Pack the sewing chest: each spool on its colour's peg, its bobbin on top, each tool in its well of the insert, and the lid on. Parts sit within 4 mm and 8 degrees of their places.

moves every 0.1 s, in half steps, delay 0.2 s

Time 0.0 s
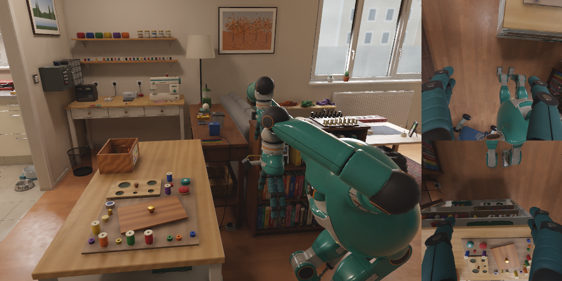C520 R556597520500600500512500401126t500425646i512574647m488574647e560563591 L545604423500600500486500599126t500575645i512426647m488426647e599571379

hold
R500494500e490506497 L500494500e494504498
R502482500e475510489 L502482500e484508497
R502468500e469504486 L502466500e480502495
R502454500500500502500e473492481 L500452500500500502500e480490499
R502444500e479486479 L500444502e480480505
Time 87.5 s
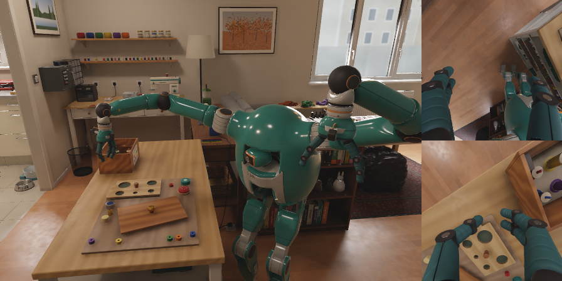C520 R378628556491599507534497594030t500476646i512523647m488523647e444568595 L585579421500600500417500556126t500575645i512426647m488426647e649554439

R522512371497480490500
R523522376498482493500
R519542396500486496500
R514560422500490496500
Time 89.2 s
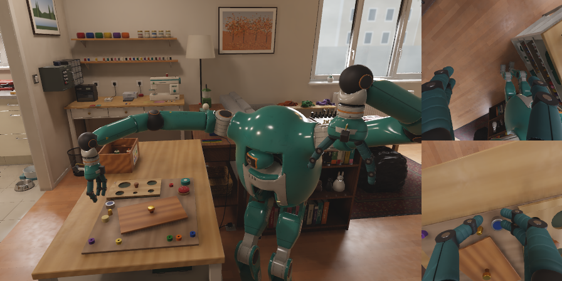C520 R389645493500600503507497600030t500476646i512523647m488523647e440580544 L592578414500600500415500552126t500575645i512426647m488426647e654554434

B531523531
B520515520
hold
hold
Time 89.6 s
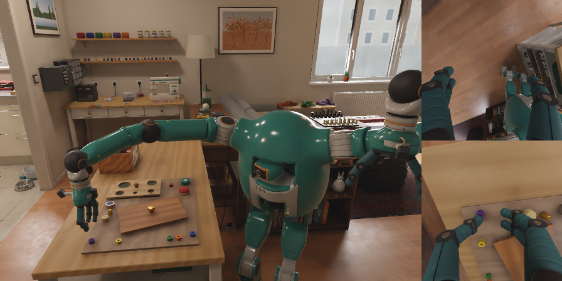C520 R398645451500600504496496600030t500476646i512523647m488523647e443580508 L609579394500600500409500542126t500575645i512426647m488426647e668554423

hold
hold
hold
hold
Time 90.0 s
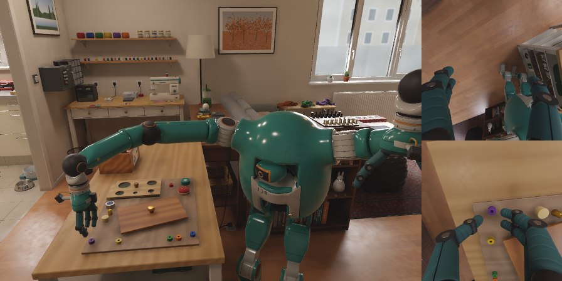C520 R399645448500600503495497600030t500476646i512523647m488523647e444580504 L611578394500600500409500541126t500575645i512426647m488426647e670554422

hold
hold
hold
hold
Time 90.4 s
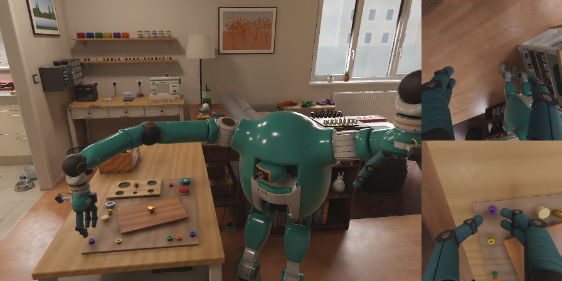C520 R399645447500600503495497600030t500476646i512523647m488523647e444580504 L611579393500600500409500541126t500575645i512426647m488426647e670554422

R503516499t500501499i500499499m500499500
R505532499
R505546499
R503552499
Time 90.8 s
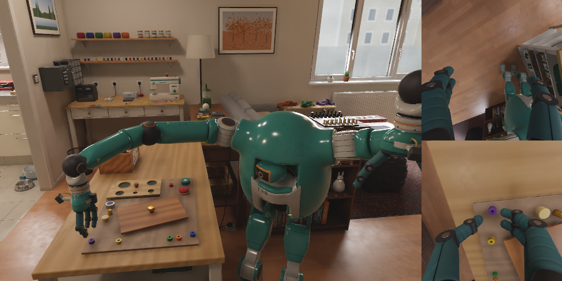C520 R399647447500600503495497600030t500476646i512523647m488523647e444581505 L611579393500600500409500541126t500575645i512426647m488426647e670554422

R501544498
R500530500
R500514500
hold
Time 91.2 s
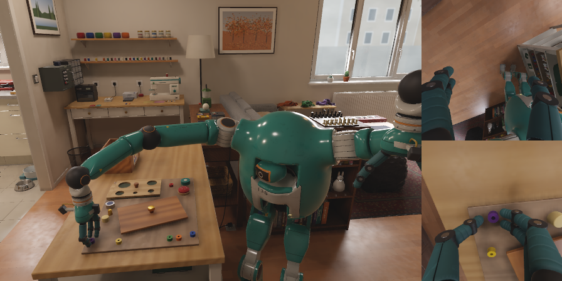C520 R400657447500600504495496600028t500477645i512522646m488522647e444585504 L611579393500600500409500541126t500575645i512426647m488426647e670554422

hold
Rt500503500i500498500m500497500
Rt500506499i500495499m500495499
R500504504t500508498i500493498m500493498
R500498504t500508497i500494498m500493498
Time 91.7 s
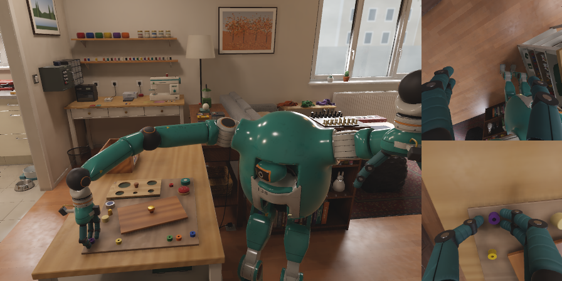C520 R400657446500600503495497600028t500477645i512522646m488522646e444585504 L611579393500600500409500541126t500575645i512426647m488426647e670554422

R500496504t500506498i500495499m500494499
Rt500504500i500496500
hold
Rt500504499i500496499m500496499
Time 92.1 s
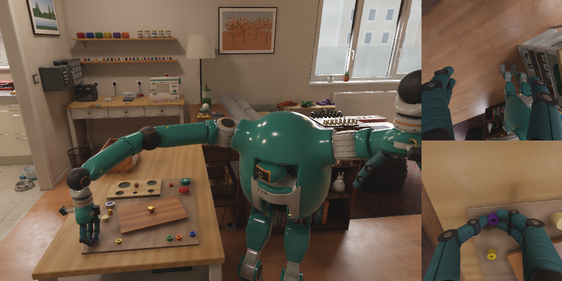C520 R400657447500600503495497600013t500485643i512515645m488515645e443585504 L611579393500600500409500541126t500575645i512426647m488426647e670554422

Rt500506498i500495499m500495499
hold
hold
Rm500495499
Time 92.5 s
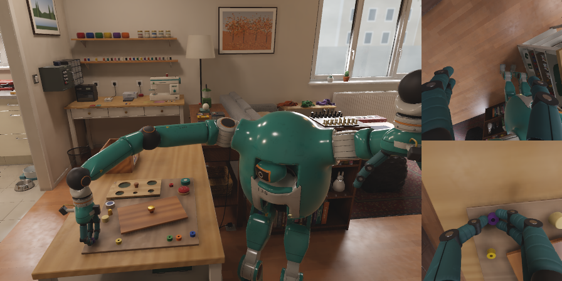C520 R400657447500600503495497600012t500485644i512514645m488515645e443585505 L611579393500600500409500541126t500575645i512426647m488426647e670554422

hold
R500496500m500494498
R499482502
R496468507
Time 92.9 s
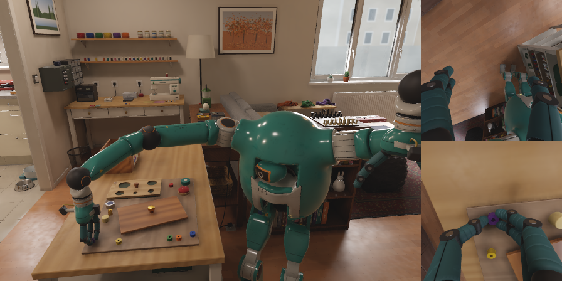C520 R400657447500600503495497600011t500486643i512514646m488514646e443585505 L611579393500600500409500541126t500575645i512426647m488426647e670554422

R489460530
R481458559500498500500
R472460584
R469462598500498500500
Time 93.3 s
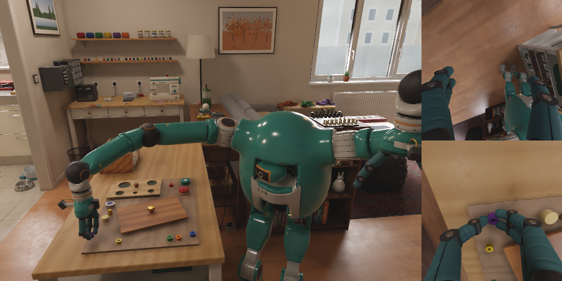C520 R399651450500600503495497600011t500486644i512514645m488514646e442582508 L611579393500600500409500541126t500575645i512426647m488426647e670554422

R464462605500496500500
R463460606
R463460606
R463460606501498498500
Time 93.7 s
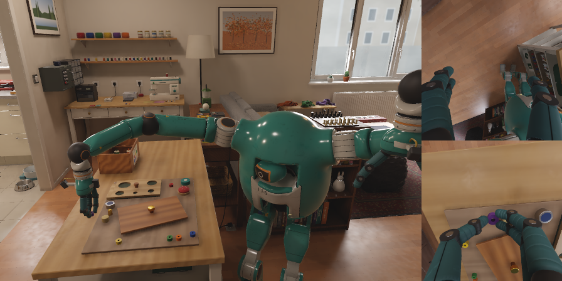C520 R393642470499600503493497600011t500486644i512514645m488514646e440576525 L611579393500600500409500541126t500575645i512426647m488426647e670554422

R464462605501496498500
R466462603500496500500
R470466592
R474470578502498501500
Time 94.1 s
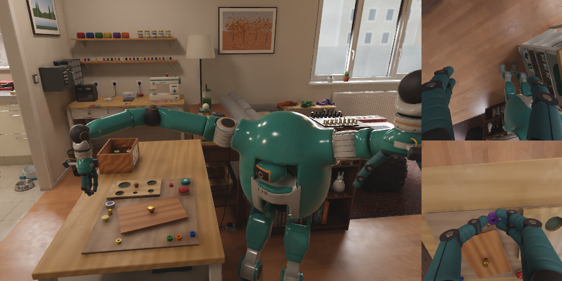C520 R385633493500600503491497600011t500486644i512514645m488514646e441571540 L611579393500600500409500541126t500575645i512426647m488426647e670554422

R479478558
R485486540
R492492521
R499498506
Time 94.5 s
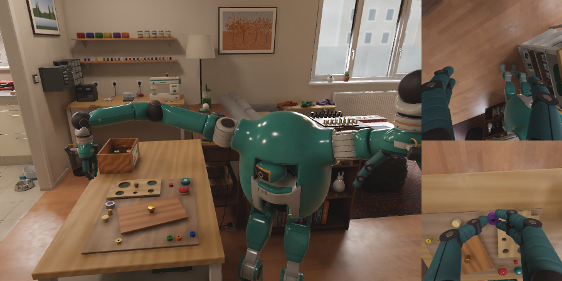C520 R379626510499600503489496599011t500486644i512514645m488514646e443569547 L611579393500600500409500541126t500575645i512426647m488426647e670554422

hold
hold
B499499499
B495496491
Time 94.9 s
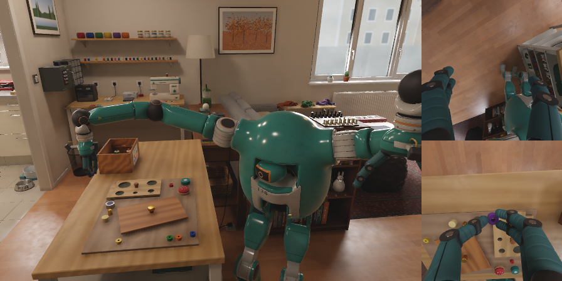C520 R378625513499600504489496599011t500486644i512514645m488514646e443569548 L611579393500600500409500541126t500575645i512426647m488426647e670554422

B487490475
B478484458
B471479445
B467475436
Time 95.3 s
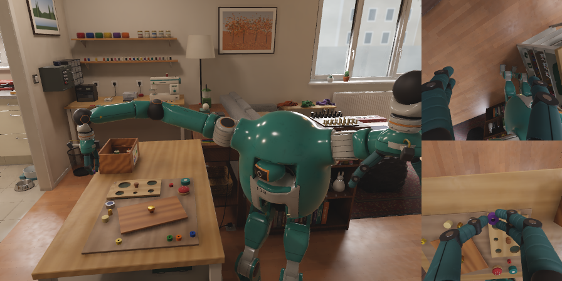C520 R378625521499600504492496600011t500486644i512514645m488514646e443569556 L606579394500600501410500544126t500575645i512426647m488426647e666554422

B465474434
B467476438
B472480446
B479484459
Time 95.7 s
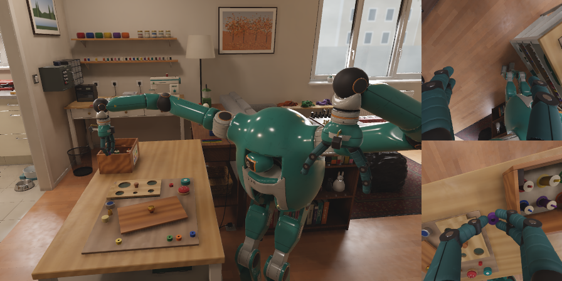C520 R377626576500600504511496599011t500486644i512514645m488514646e448569597 L579579410500600500420500560126t500575645i512426647m488426647e643554425

B488490476
hold
hold
hold
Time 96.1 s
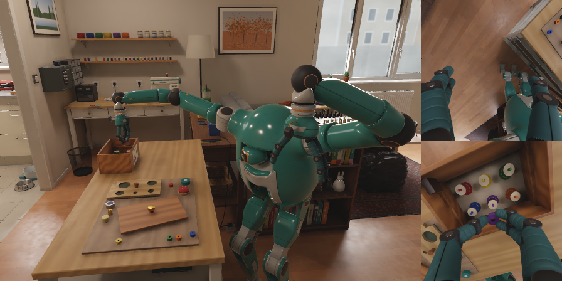C520 R383626613501600503523497597011t500486644i512514645m488514646e456569625 L563579423500600500428500569126t500575645i512426647m488426647e628554430

hold
hold
hold
hold
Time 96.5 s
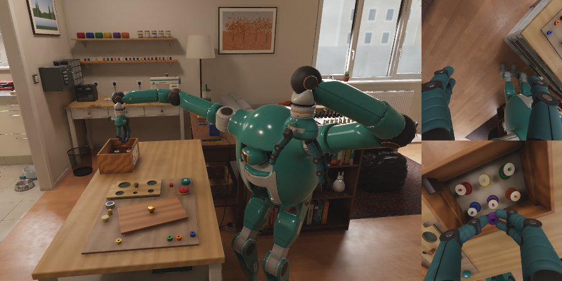C520 R383625612501600504523496597011t500486644i512514645m488514646e456569625 L563579422500600500428500569126t500575645i512426647m488426647e628554430

hold
hold
hold
R500516502
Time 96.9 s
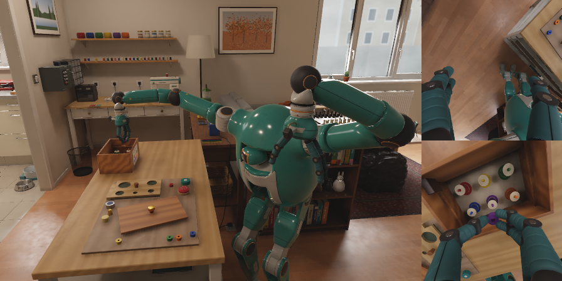C520 R383626613501600504523496597011t500486644i512514645m488514646e456569625 L562579422500600500428500569126t500575645i512426647m488426647e628554430

R497532504
R497542504
R499546504498500502500
R500544502
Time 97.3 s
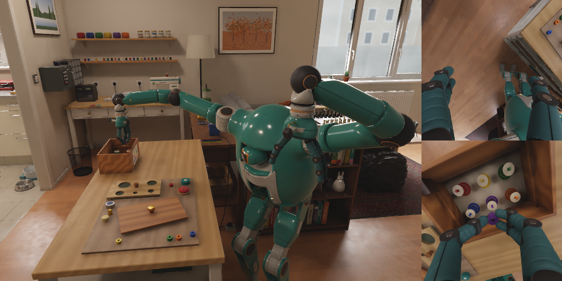C520 R383629613501600504523496597011t500486644i512514645m488514646e456569625 L562579422500600500428500569126t500575645i512426647m488426647e628554430

R500538500500500500500
R500532498
R500526500
R498520500
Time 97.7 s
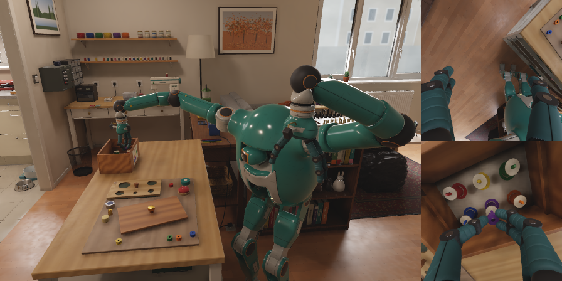C520 R383637614500600503523497597011t500486644i512514645m488514646e456571625 L562579422500600500428500569126t500575645i512426647m488426647e628554430

R500518500
R500518500
R500520500
R498512502
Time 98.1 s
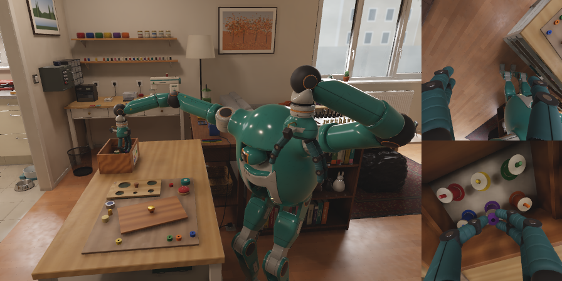C520 R383643614500600503523497597011t500486644i512514645m488514645e455572625 L563579422500600500428500569126t500575645i512426647m488426647e628554430

hold
hold
hold
Rt500503499i500498499m500497499
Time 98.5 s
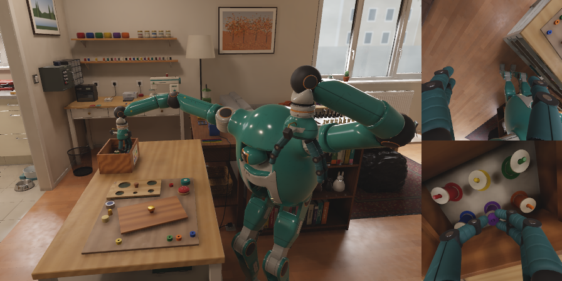C520 R383645613501600503523497597011t500486644i512513645m488514645e455572624 L563579422500600500428500569126t500575645i512426647m488426647e628554430

Rt500501500i500499500m500499500
Rt500498500i500502500m500501500
R498496502t500497500i500503500m500503500
R498474502t500496500i500504500m500504500
R500448500
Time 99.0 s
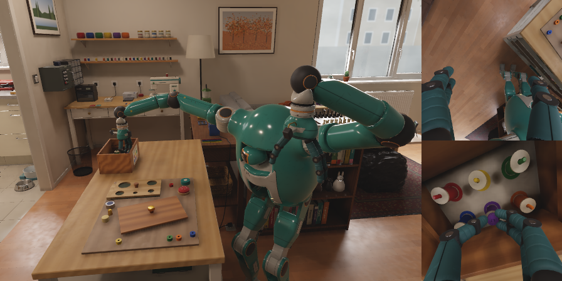C520 R383645614501600503523497597013t500484644i512514646m488515646e455572624 L563579422500600500428500569126t500575645i512426647m488426647e628554430

R505422497i500504500m500503500
R509406486t500498501i500504501m500503501
R529422449t500497501
R549450412500498498500i500503501
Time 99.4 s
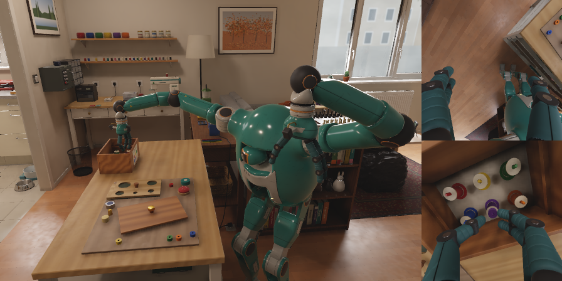C520 R383635613500600503523497597020t500481644i512518646m488519646e456570625 L562579422500600500428500569126t500575645i512426647m488426647e628554430

R561480392500496498500m500501500
R564502387500496500500m500501500
R565514385498494500500m500501500
R567516383498492498500t500499501
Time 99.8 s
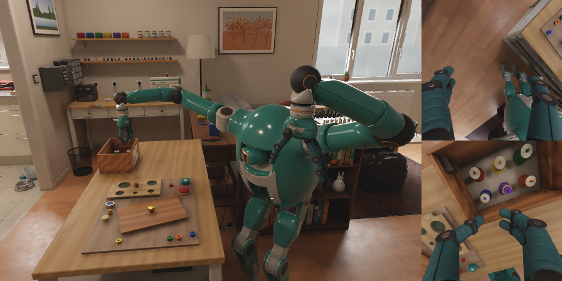C520 R392623597500600504522496598026t500478645i512521647m488521647e459566628 L562579422500600500428500569126t500575645i512426647m488426647e628554430

R565514385498494498500
R565514385498494498500
R565514383498492498500e473504454
R564514387500492498500e469508445
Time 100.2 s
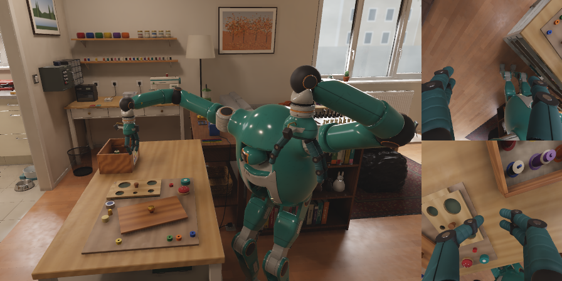C520 R406626572500600503517497598027t500477646i512522647m488522647e457567625 L562579422500600500428500569126t500575645i512426647m488426647e628554430

R565512385500494500500e468508436
R566516387500494500500
R567514383498492500500
R564514387500492498500
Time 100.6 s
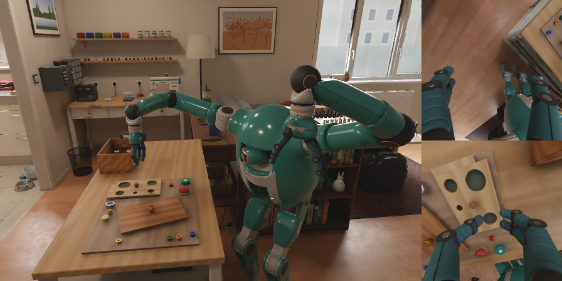C520 R420630547500600504512496599027t500477646i512522647m488522647e450569613 L562579422500600500428500569126t500575645i512426647m488426647e628554430

R564512387500494500500
R565512385500494500500
R565514385498492500500e493510394
R564514387498492500500
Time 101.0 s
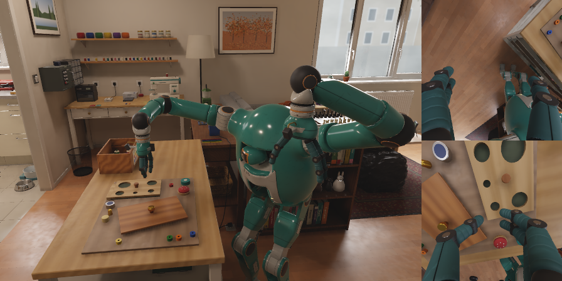C520 R434632522500600504507496600027t500477646i512522647m488522647e444573594 L562579422500600500428500569126t500575645i512426647m488426647e628554430

R564514387500494500500
R564516389500494500500
R564514387500494500500
R564514387498494500500
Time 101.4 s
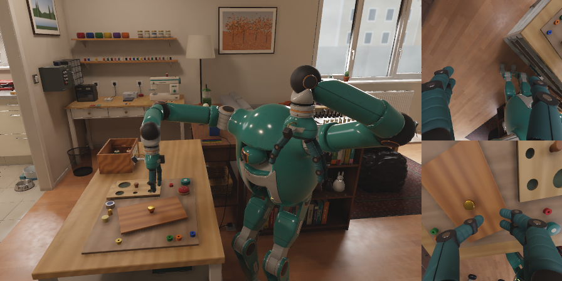C520 R448636497500600504501496600027t500477646i512522647m488522647e444576569 L562579422500600500428500569126t500575645i512426647m488426647e628554430

R566514387498494500500
R564514389500494502500
R558514396
R551516410498498502500
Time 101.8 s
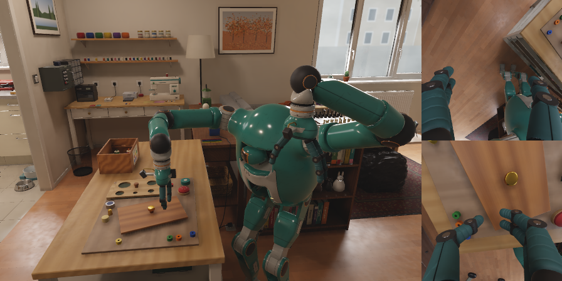C520 R462639472500600504497496600027t500477646i512522647m488522647e453579544 L562579422500600500428500569126t500575645i512426647m488426647e628554430

R536522434
R523528460
R510520482
hold
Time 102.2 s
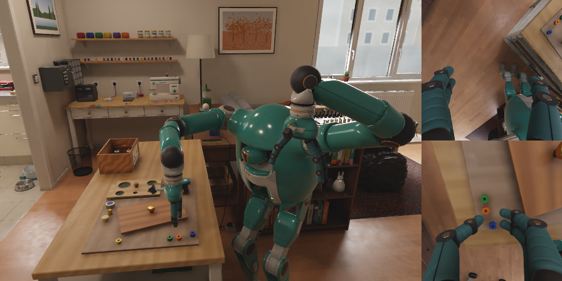C520 R473643453499600504495496600027t500477646i512522647m488522647e467582525 L563579422500600500428500569126t500575645i512426647m488426647e628554430

hold
hold
R500516500500500498500
R500532498
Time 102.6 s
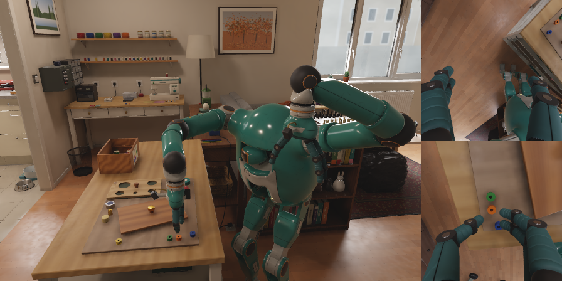C520 R475645450499600503495497600027t500477646i512522647m488522647e469584523 L562579422500600500428500569126t500575645i512426647m488426647e628554430

R500546498
R500548498
R500540500
R500528500
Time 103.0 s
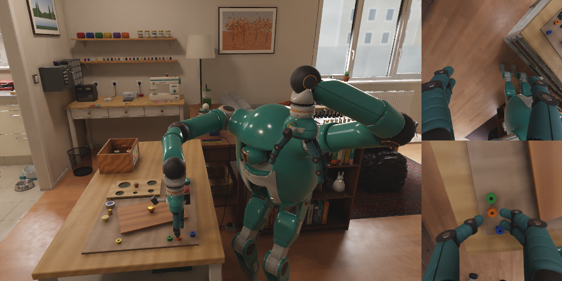C520 R475650450500600503495497600027t500477646i512522647m488522647e470587522 L562579422500600500428500569126t500575645i512426647m488426647e628554430

R500514500
hold
Rt500499500
hold
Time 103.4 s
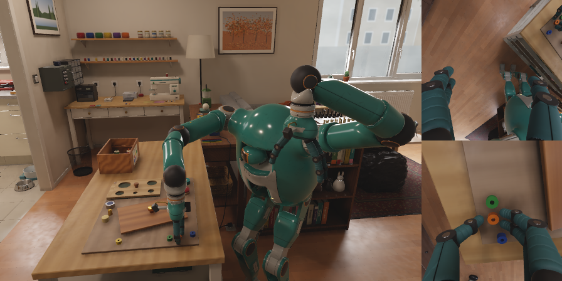C520 R475657450500600503495497600027t500477646i512522647m488522647e470590522 L562579422500600500428500569126t500575645i512426647m488426647e628554430

Rt500504500i500496500m500496500
R502502502i500495500m500495500
R502498502t500504500i500495500m500495500
Rt500505500i500495500m500495500
Rt500505500i500495500m500495500
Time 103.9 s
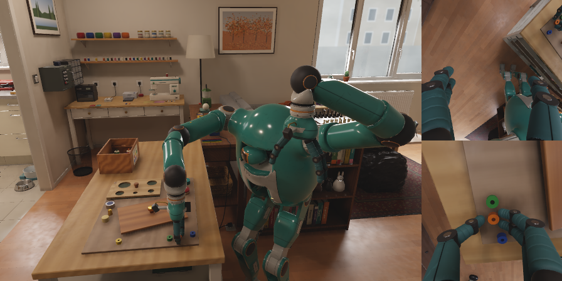C520 R475657450500600503495497600021t500480645i512518647m488518647e470590522 L562579422500600500428500569126t500575645i512426647m488426647e628554430

Rt500505500i500495500m500495500
Rt500499500i500495500m500494500
Rt500503499i500498499m500498499
Rt500507497i500496498m500496498
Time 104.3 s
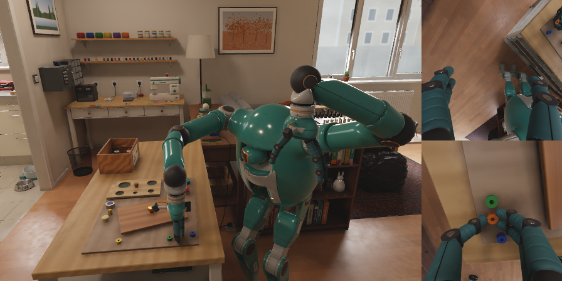C520 R475657450500600503495497600013t500484646i512514647m488514647e470590522 L562579422500600500428500569126t500575645i512426647m488426647e628554430

Rt500512495i500495497m500495497
R500498502i500494497m500494497
R499482504i500492497m500493497
R496466509t500509497
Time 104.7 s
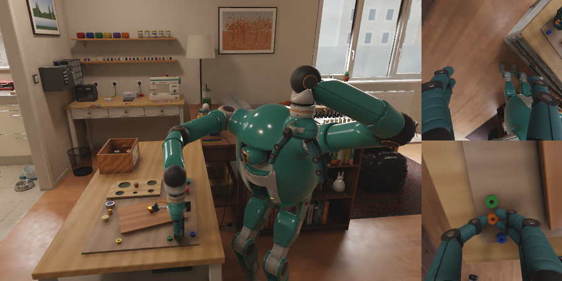C520 R475657450500600503495497600010t500485645i512514647m488513646e470590522 L562579422500600500428500569126t500575645i512426647m488426647e628554430

R482462537
R463470568
R450476592500500498500
R445480607e428474602
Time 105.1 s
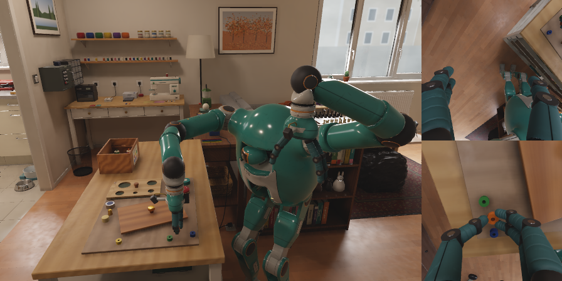C520 R472650456500600503495497600010t500486645i512513646m488513646e466587526 L563579422500600500428500569126t500575645i512426647m488426647e628554430

R442482613502500498500e437476606
R442480611
R442480611504498499500
R442480613505498497500
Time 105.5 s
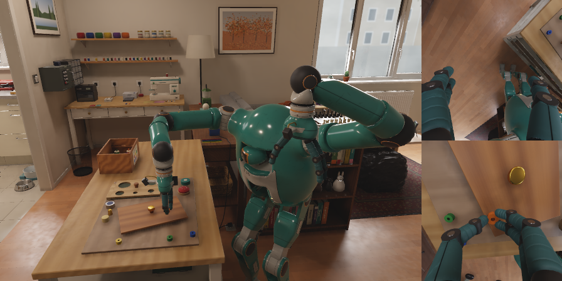C520 R460646479500600503495497600010t500486645i512513646m488513646e451582547 L562579422500600500428500569126t500575645i512426647m488426647e628554430

R440482612505500497500
R442482611504500499500
R442480613
R440480610504500499500
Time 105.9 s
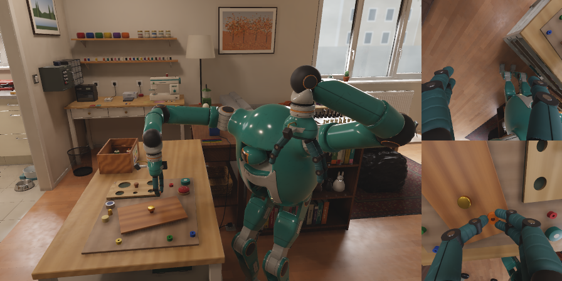C520 R448641504501600506494494600010t500486645i512513646m488513646e443578571 L562579422500600500428500569126t500575645i512426647m488426647e628554430

R440480610e510476598
R442480613504498499500e519472596
R442480613
R440480610502500498500
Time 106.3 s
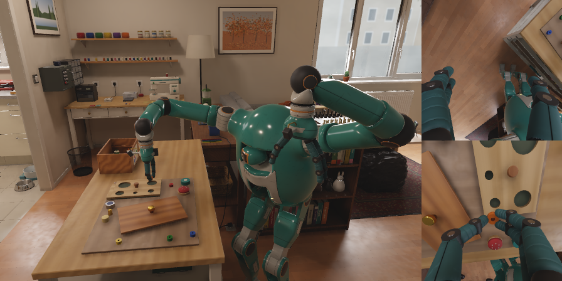C520 R435637528502600508494492600010t500486645i512513646m488513646e444574594 L562579422500600500428500569126t500575645i512426647m488426647e628554430

R440482612504500499500
R440480612
R440480612504500499500
R442480613
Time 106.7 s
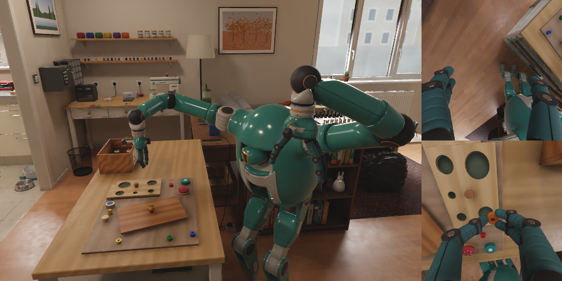C520 R422632553503599510493490599010t500486645i512513646m488513646e450570613 L562579422500600500428500569126t500575645i512426647m488426647e628554430

R442482613
R440482612504498501500
R442480611
R442480611504500501500
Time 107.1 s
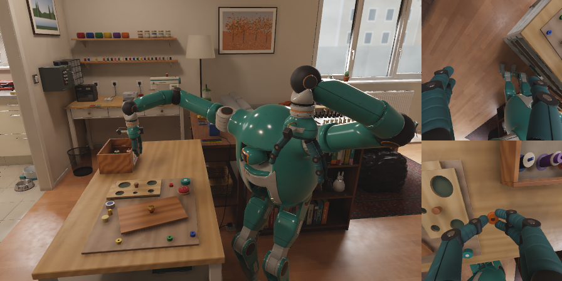C520 R410628577504599512493489599010t500486645i512513646m488513646e457567625 L562579422500600500428500569126t500575645i512426647m488426647e628554430

R442480613504500501500
R440482614
R440482612504498501500
R443484609
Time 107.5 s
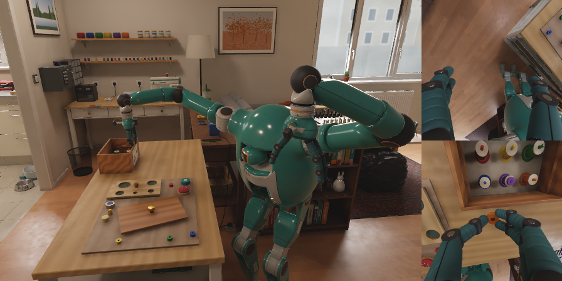C520 R397624602504599514492486599010t500486645i512513646m488513646e460566629 L562579422500600500428500569126t500575645i512426647m488426647e628554430

R449496598
R456512585502500500500
R470528555
R484536527
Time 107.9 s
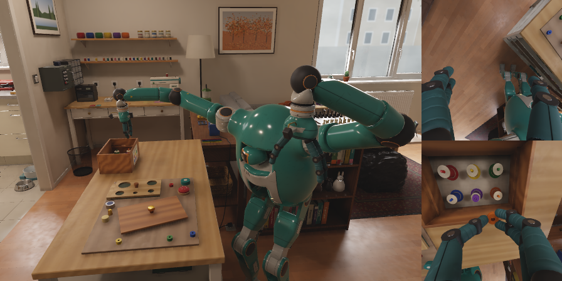C520 R386622625505599515492486599010t500486645i512513646m488513646e457568626 L562579422500600500428500569126t500575645i512426647m488426647e628554430

R494526509
hold
hold
hold
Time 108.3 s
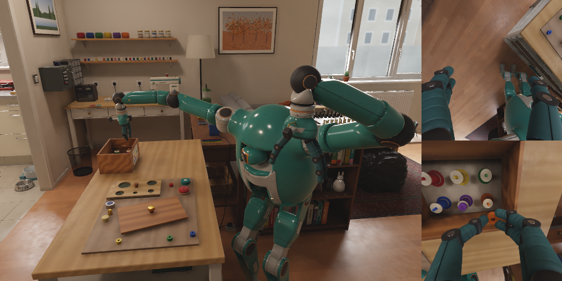C520 R383627630505599515492485599010t500486645i512513646m488513646e454571623 L562579422500600500428500569126t500575645i512426647m488426647e628554430

hold
hold
R498516500
R496536497
R496548497
